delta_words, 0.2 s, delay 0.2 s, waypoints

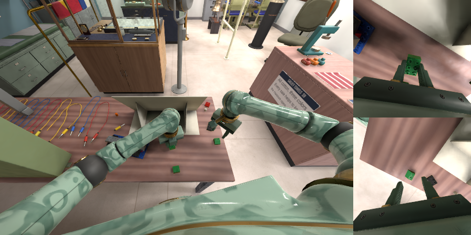R 209 502 301, 0 100 1, -70 -1 72, 49. L -27 563 266, 0 100 0, 96 0 27, 30. Base. Camera 613, 0 79 62, 100 0 0

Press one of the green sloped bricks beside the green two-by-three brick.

R left 53 down 10 near 36 ccw 16 L left 74 up 32 away 4 ccw 17 close 10 B500500500
